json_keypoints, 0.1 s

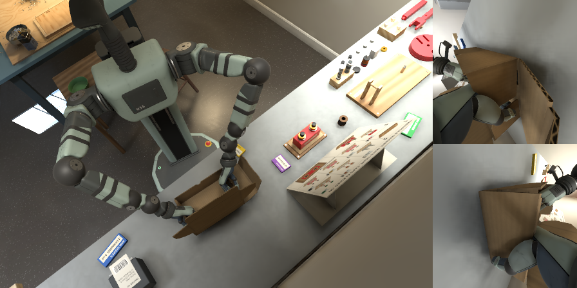R 568 -62 25, 65 -2 -76, -11 99 -13, 16, tips 12 23 104, 18 56 105, 4 46 105, -10 44 102. L 525 154 31, 74 23 -63, -10 97 24, 1, tips 12 -30 105, 14 -45 106, 4 -42 103, -10 -39 101. Base. Camera 903 74 1170, -47 8 -88, 43 89 -15
{"right": {"points": [490.3, -59.1, 115.9, 570.4, -79.6, 27.0, 566.4, -44.4, 22.5], "thumb": [12.0, 22.7, 104.0], "index": [17.8, 55.7, 104.8], "middle": [3.6, 46.4, 105.4], "ring": [-10.3, 44.1, 102.3]}, "left": {"points": [436.6, 126.0, 106.9, 524.4, 164.2, 33.8, 526.4, 143.7, 28.6], "thumb": [12.2, -30.0, 104.7], "index": [14.1, -45.1, 105.6], "middle": [3.6, -42.4, 102.7], "ring": [-10.3, -38.9, 101.2]}, "base": [0.0, 0.0, 0.000]}

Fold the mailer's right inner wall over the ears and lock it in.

{"right": {"points": [490.3, -60.2, 112.9, 570.6, -78.3, 24.2, 567.0, -47.1, 20.2], "thumb": [13.0, 27.7, 104.0], "index": [16.8, 55.7, 104.8], "middle": [3.6, 46.4, 104.4], "ring": [-10.3, 47.2, 102.3]}, "left": {"points": [448.7, 129.2, 148.0, 529.4, 169.6, 68.1, 532.0, 148.0, 62.9], "thumb": [11.3, -30.2, 104.6], "index": [13.5, -46.8, 105.7], "middle": [3.6, -43.7, 102.8], "ring": [-10.2, -39.8, 100.9]}, "base": [0.0, 0.1, 0.000]}
